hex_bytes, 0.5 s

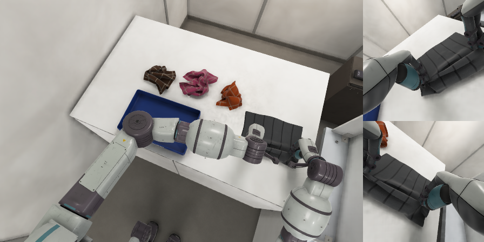R 498 988 207, 0 100 1, 34 -1 94, 0, tips 22 57 152, 32 64 156, 7 57 153. L 301 988 273, 0 100 0, -37 0 -93, 0, tips 20 -65 146, 32 -62 153, 6 -60 151. Base. Camera 1847, -4 93 36, 100 4 0

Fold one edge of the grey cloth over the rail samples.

800840869800800800FFF8008008008008008008008008008047C186B800800800FFF800800800800800800800800800800800800
